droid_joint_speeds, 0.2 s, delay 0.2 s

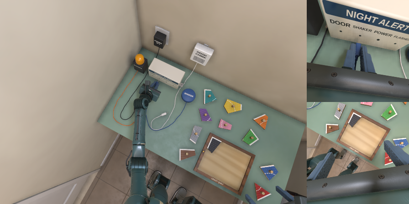R joints 65 46 -52 139 -103 95 36, 347 -102 335, 28 33 -90, 75 -67 -1, 110. L joints 15 18 29 66 40 -42 139, 557 519 48, 80 10 -59, 13 -99 0, 12. Torso joints 484. Base. Camera 260 324 1044, 19 14 -97, 57 -82 -1

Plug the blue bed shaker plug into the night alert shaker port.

[0.00, 0.00, 0.00, 0.00, 0.00, 0.00, 0.00, 0.00, 0.09, 0.01, -0.02, -0.11, -0.01, 0.03, -0.02, 1.00, 0.000, 0.000, 0.000, 0.00]
